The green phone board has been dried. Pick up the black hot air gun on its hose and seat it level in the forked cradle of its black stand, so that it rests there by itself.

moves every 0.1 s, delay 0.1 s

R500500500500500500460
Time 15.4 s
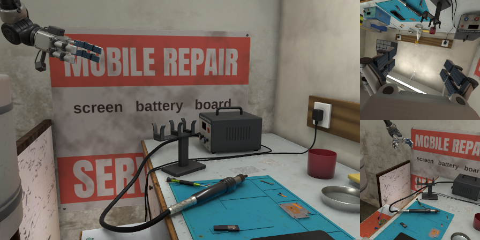C510 R432491472591531474528498596120e380409435

R504502497503501501460
R509505492507502502460
R516509486512504503460
R520512481516506505460
R523514479518507506460
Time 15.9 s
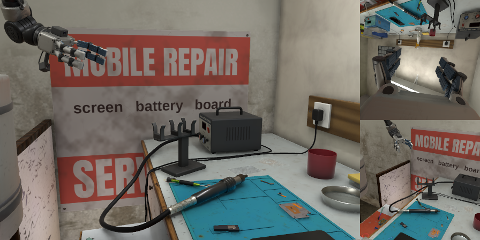C510 R437494468589537475532487594094e383407433

R524514478518507506460
R523514478517508506466
R523514479517509506500
R523515479517510506500
R523515479517510506500
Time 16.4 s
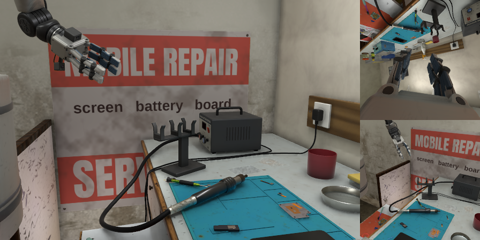C510 R449501457581554477547464580048e393399427

R523514479516510506500
R523514479516511506500
R523515479515511506500
R522516479515511507500
R522516479515512507500
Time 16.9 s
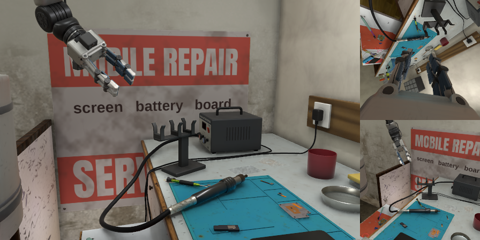C510 R461509446570568480565450557046e404394420

R523515479515513507500
R523515480514513507500
R522516480513513507500
R522517480512514507500
R522517479512514507500
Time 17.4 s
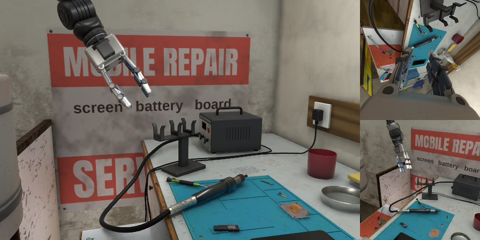C510 R472517435557581484581449527046e416392414

R522517480512515507500
R521517480511515507500
R521518481511515507500
R522519480510515507500
R521519480510516508500
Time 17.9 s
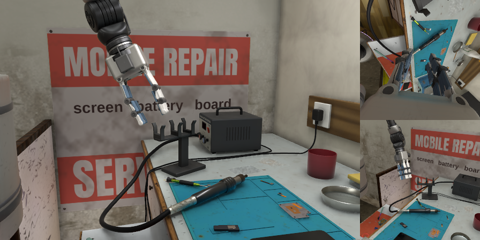C510 R483527425542590488590457494046e430395407

R521519481509516508500
R520520482508516508500
R520521482508516508500
R519522483508517508500
R519523483507517509500
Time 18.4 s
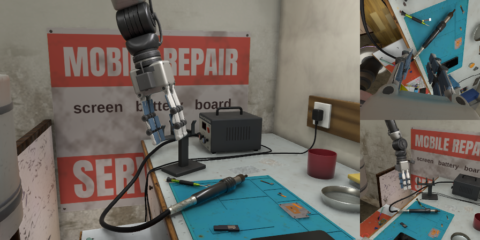C510 R494537416525596493589474463046e444401400

R517524484506517509500
R516525485506517509500
R513527487505517509500
R511528490504516509500
R507526493503514508500
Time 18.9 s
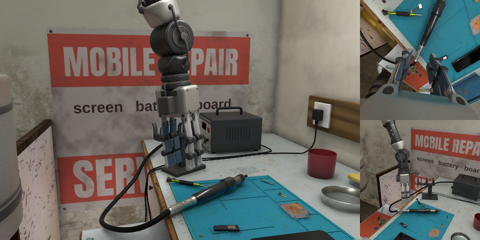C510 R502550408508600498576493436046e458413394

R504521496502511506500
R501515498501507503500
R500510500501503501500
R500505501
hold
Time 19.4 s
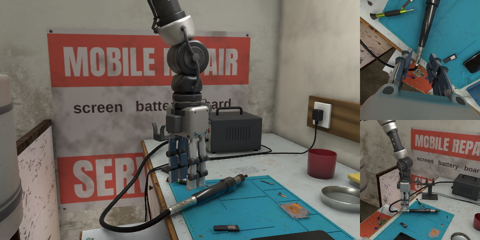C510 R503559407500600500567500426046e465423392

R500500500
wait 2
R499510499500500500485
R498521499
R498528499
R499526500500501500500
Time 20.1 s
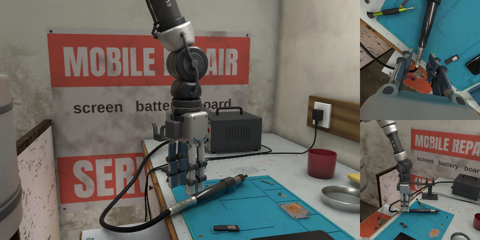C510 R503563406500600500567500426040e466427392

R499521499
R500514500
R501507500
hold
hold
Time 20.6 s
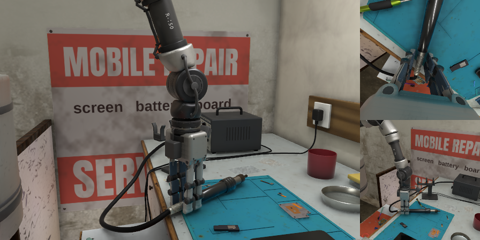C510 R503572406500600500566500425031e469434393

R499500500500500500478
hold
hold
hold
hold
hold
